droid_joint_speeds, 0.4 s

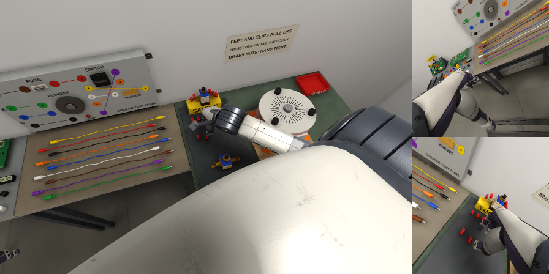R joints -9 36 -17 117 7 -65 53, 444 -270 870, 4 11 -99, 95 -30 0, 14, tips 15 26 125, 15 67 125, 6 43 74, -10 40 66, -21 39 60. L joints 45 97 -99 133 -2 -36 90, 319 380 932, 0 0 -100, -100 0 0, 96, tips 15 12 123, 21 -106 124, 4 -106 125, -13 -107 122, -28 -104 102. Torso joints 831. Base. Head -34 60. Camera 105 -37 1525, 41 -28 -87, -56 -83 0

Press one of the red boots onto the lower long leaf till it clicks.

[0.11, -0.06, -0.17, -0.09, -0.23, -0.17, 0.00, 0.86, 0.000, 0.000, 0.000, 0.000, 0.000, 0.000, 0.000, 0.000, 0.000, 0.000, 0.000, 0.000, 0.000, 0.000, 0.000, 0.00, 0.00, 0.00, 0.00, -0.01, 0.00, 0.01, 0.00, 0.000, 0.000, 0.000, 0.000, 0.000, 0.000, 0.000, 0.000, 0.000, 0.000, 0.000, 0.000, 0.000, 0.000, 0.000, 0.002, 0.000, 0.000, 0.000, 0.00, 0.00]
